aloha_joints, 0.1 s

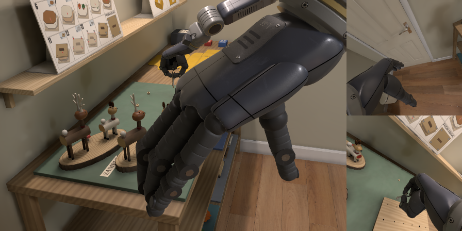R joints 89 75 -114 93 34 -38 60, 462 -473 153, 7 -3 -100, 90 -42 8, 0, tips 17 37 106, 19 53 108, 7 44 68, -10 41 60, -22 40 55. L joints 85 57 -47 123 60 -106 19, 374 379 386, 0 0 -100, -99 -17 0, 96, tips 15 12 123, 21 -106 124, 4 -106 125, -13 -107 122, -28 -104 102. Torso joints 712. Base. Camera 401 617 565, 5 -89 -45, -100 -4 -3
[1.481, 1.003, -0.828, 2.148, 1.044, -1.855, 0.329, 1.00, 0.015, 0.012, 0.123, 0.021, -0.106, 0.124, 0.004, -0.106, 0.125, -0.013, -0.107, 0.122, -0.028, -0.104, 0.102, 1.559, 1.303, -1.994, 1.623, 0.587, -0.669, 1.053, 0.00, 0.017, 0.037, 0.106, 0.019, 0.053, 0.108, 0.007, 0.044, 0.068, -0.010, 0.041, 0.060, -0.022, 0.040, 0.055, 0.712, 0.000, 0.000, 0.000]

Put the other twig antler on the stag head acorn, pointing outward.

[1.480, 1.003, -0.828, 2.147, 1.044, -1.855, 0.330, 1.00, 0.015, 0.012, 0.123, 0.021, -0.106, 0.124, 0.004, -0.106, 0.125, -0.013, -0.107, 0.122, -0.028, -0.104, 0.102, 1.531, 1.294, -1.908, 1.707, 0.539, -0.896, 1.197, 0.00, 0.017, 0.039, 0.105, 0.019, 0.051, 0.107, 0.007, 0.044, 0.068, -0.011, 0.042, 0.060, -0.021, 0.040, 0.055, 0.712, 0.000, 0.000, 0.000]
